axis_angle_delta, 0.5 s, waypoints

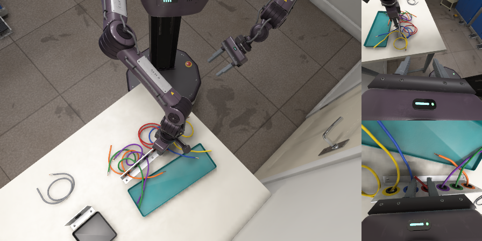R 643 -124 53, 16 -16 -97, 67 -71 22, 27. L 368 126 188, 25 -75 -61, -95 -32 0, 60. Camera 894 -195 1136, -31 14 -94, 17 98 9

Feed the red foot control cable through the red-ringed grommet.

right position: 1.1 -1.3 -0.7; rotation: -0.69 0.72 -0.01 0.8; gripper: 2.7
left position: 0.1 -0.1 0.0
